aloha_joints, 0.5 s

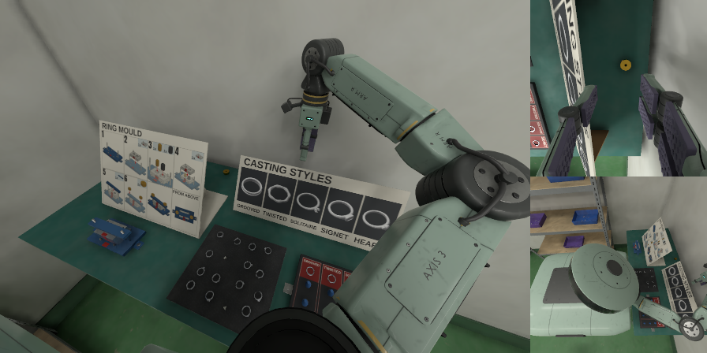R joints 39 108 -72 88 -71 108 -34, 730 75 1013, -1 1 -100, 100 -1 -1, 47. Torso joints 598. Base. Head 20 42. Camera 234 28 1335, 70 25 -67, 34 -94 0
[0.680, 1.886, -1.255, 1.544, -1.240, 1.878, -0.589, 0.39, 0.598, 0.000, 0.000, 0.000, 0.349, 0.731]

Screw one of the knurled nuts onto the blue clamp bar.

[0.734, 1.787, -1.440, 1.667, -1.343, 1.675, -0.598, 0.39, 0.599, 0.000, 0.000, 0.000, 0.346, 0.730]
